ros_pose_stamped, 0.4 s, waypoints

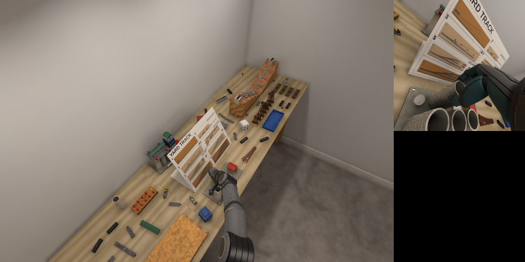R 340 -463 119, 9 -7 -99, 86 -49 11, 29, tips 13 18 104, 17 59 106, 3 60 105. Base. Camera 51 -61 1091, 44 -48 -76, -80 -60 -8
pose: {position: {x: 0.3399, y: -0.4630, z: 0.1194}, orientation: {x: 0.863, y: 0.502, z: 0.020, w: 0.051}}
gripper: {position: 0.0295}
thumb: {thumb_x: 0.0126, thumb_y: 0.0177, thumb_z: 0.1043}
index: {index_x: 0.0175, index_y: 0.0592, index_z: 0.1056}
middle: {middle_x: 0.0031, middle_y: 0.0603, middle_z: 0.1053}
base: {forward: 0.0000, left: 0.0000, turn_left: 0.000}

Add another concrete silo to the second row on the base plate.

pose: {position: {x: 0.3401, y: -0.4631, z: 0.1063}, orientation: {x: 0.862, y: 0.503, z: 0.024, w: 0.051}}
gripper: {position: 0.0147}
thumb: {thumb_x: 0.0135, thumb_y: 0.0282, thumb_z: 0.1024}
index: {index_x: 0.0171, index_y: 0.0524, index_z: 0.1043}
middle: {middle_x: 0.0033, middle_y: 0.0571, middle_z: 0.1045}
base: {forward: 0.0000, left: 0.0003, turn_left: 0.000}
